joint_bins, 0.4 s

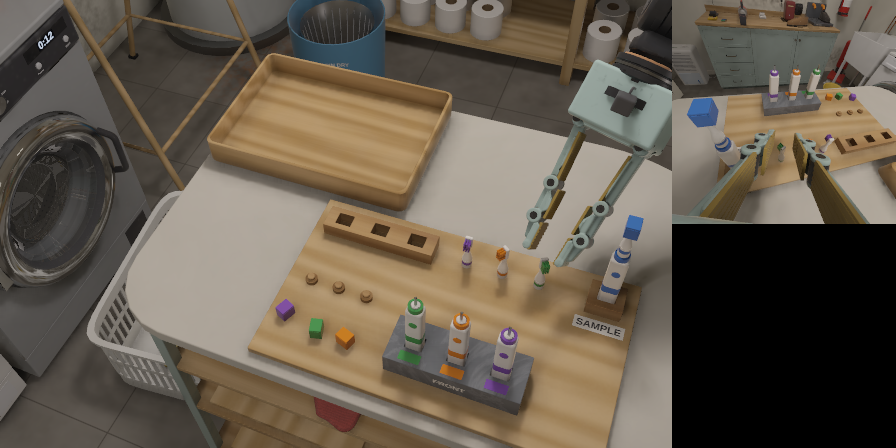R joints 17 37 129 78 47 19, 665 54 993, 23 67 -70, 95 -32 0, 36. Torso joints 159. Camera 629 723 1839, 30 -55 -78, -91 -40 -8

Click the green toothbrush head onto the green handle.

128 130 126 126 129 127 53 128
